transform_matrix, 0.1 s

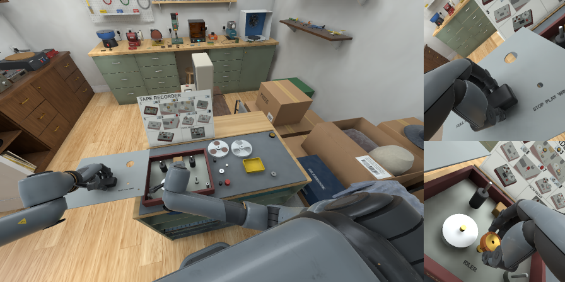R 465 21 81, 0 0 -100, 100 -4 0, 33, tips 17 22 123, 26 72 125, 6 70 125, -13 40 61. L 505 294 154, -1 0 -100, -99 14 1, 29, tips 16 -24 123, 25 -69 125, 6 -69 124, -15 -70 121. Base. Head -19 49. Camera 125 -25 694, 62 -22 -75, -33 -94 0
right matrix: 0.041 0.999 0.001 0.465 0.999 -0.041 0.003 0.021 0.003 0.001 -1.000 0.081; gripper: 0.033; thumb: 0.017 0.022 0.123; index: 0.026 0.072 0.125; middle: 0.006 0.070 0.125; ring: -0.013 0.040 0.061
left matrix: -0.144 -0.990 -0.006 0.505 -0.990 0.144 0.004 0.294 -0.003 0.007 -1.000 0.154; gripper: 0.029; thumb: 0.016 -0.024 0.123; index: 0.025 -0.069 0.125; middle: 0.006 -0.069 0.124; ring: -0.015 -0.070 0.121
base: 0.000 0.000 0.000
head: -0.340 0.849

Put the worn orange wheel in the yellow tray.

right matrix: -0.017 1.000 0.001 0.464 1.000 0.017 0.003 0.001 0.003 0.001 -1.000 0.108; gripper: 0.018; thumb: 0.018 0.032 0.122; index: 0.025 0.065 0.124; middle: 0.006 0.065 0.123; ring: -0.013 0.041 0.058
left matrix: -0.144 -0.990 0.000 0.505 -0.990 0.144 0.005 0.294 -0.005 0.000 -1.000 0.157; gripper: 0.014; thumb: 0.024 -0.073 0.097; index: 0.022 -0.037 0.112; middle: 0.006 -0.051 0.116; ring: -0.016 -0.062 0.119
